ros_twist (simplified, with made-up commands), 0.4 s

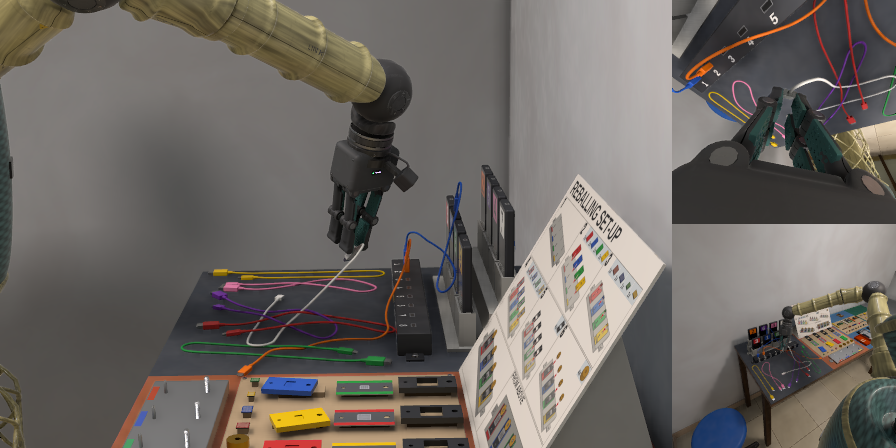R 683 -341 122, -14 31 -94, -92 -40 0, 15. Base. Camera 284 -1889 521, 23 94 -23, 97 -24 -3

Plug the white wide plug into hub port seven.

twist: {linear: {x: 0.020, y: -0.066, z: 0.007}, angular: {x: -0.40, y: -0.24, z: 0.52}}
gripper: {position: 0.000}
cmd_vel: {linear: {x: 0.000, y: 0.000}, angular: {z: 0.000}}
